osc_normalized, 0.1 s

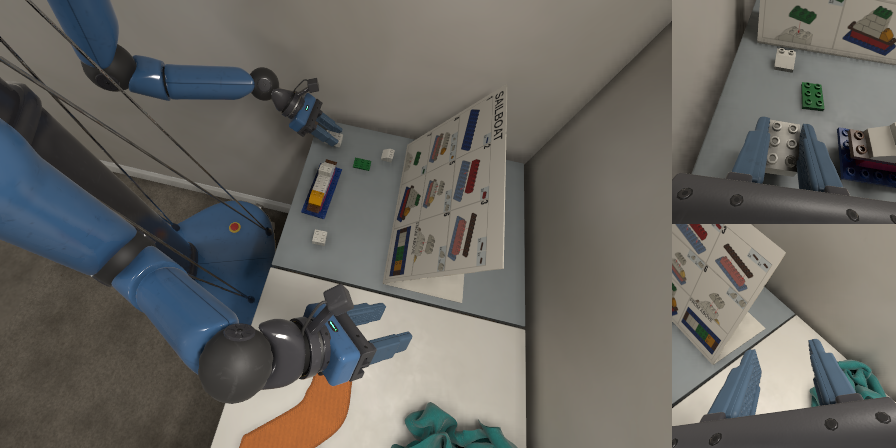R 491 -373 1027, 86 13 -50, 39 -78 48, 50. L 479 160 803, 78 -31 -55, -38 -92 -1, 30. Base. Camera 387 -413 1512, 9 40 -91, 99 -11 5

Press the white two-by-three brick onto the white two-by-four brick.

[0.000, 0.000, 0.000, 0.000, 0.000, 0.000, -0.07, 0.000, -0.091, 0.090, 0.021, -0.004, -0.155, 1.00, 0.000, 0.000, 0.000]
